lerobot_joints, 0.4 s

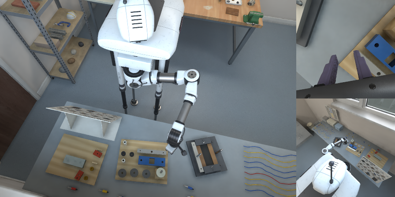R joints -100 104 96 114 89 76 -76, 582 343 127, 7 14 -99, 89 -46 0, 34. Torso joints 668. Base. Camera 890 210 1284, -48 -8 -87, -22 97 3
{"j1.pos": -100.3, "j2.pos": 104.1, "j3.pos": 96.4, "j4.pos": 114.1, "j5.pos": 88.8, "j6.pos": 76.3, "j7.pos": -76.3, "grip.pos": 31, "t1.pos": 667.6, "forward.pos": 0.0, "left.pos": 0.0, "turn_left.pos": 0.0}

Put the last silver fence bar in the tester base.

{"j1.pos": -86.9, "j2.pos": 105.2, "j3.pos": 100.3, "j4.pos": 122.4, "j5.pos": 91.1, "j6.pos": 79.9, "j7.pos": -124.7, "grip.pos": 31, "t1.pos": 668.1, "forward.pos": -0.2, "left.pos": 0.1, "turn_left.pos": 0.0}
